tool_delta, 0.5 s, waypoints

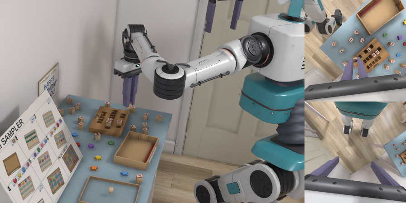R 339 522 1740, 0 100 0, -81 0 -59, 128. L 4 743 1438, 1 100 1, -68 1 -73, 16. Base. Camera 817, 5 45 89, 99 -12 0

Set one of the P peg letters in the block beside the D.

R499499500500500500500 L471590500499500600484 B500500500
